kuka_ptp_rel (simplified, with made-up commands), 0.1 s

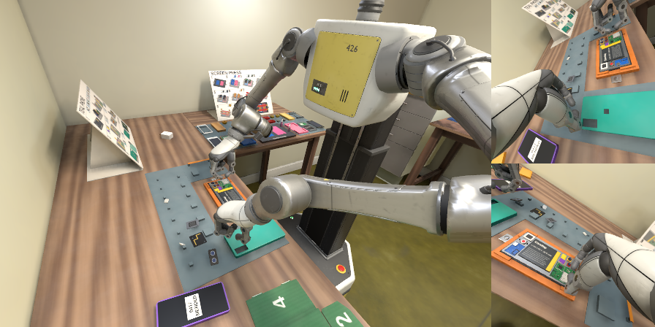R joints 14 35 -58 131 -2 -85 72, 451 -103 37, 0 14 -99, 100 3 0, 1, tips 18 38 122, 19 64 123, 7 47 76, -11 44 68. L joints 56 63 -88 119 47 -30 25, 547 161 54, 0 0 -100, -50 87 0, 1, tips 18 -38 122, 19 -64 124, 7 -47 80, -11 -44 71. Torso joints 735. Base. Camera 744 495 528, -45 -71 -54, -86 50 7

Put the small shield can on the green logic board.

R: PTP_REL {A1 2.72, A2 1.68, A3 1.00, A4 -1.97, A5 5.43, A6 4.24, A7 -3.95}
R: GRIP(7.2)
R: SET_middle({middle_x 0.0, middle_y -0.2, middle_z 1.1})
R: SET_ring({ring_x 0.0, ring_y -0.1, ring_z 1.2})
L: PTP_REL {A1 0.02, A2 -0.01, A3 -0.03, A4 -0.06, A5 0.06, A6 0.05, A7 -0.05}
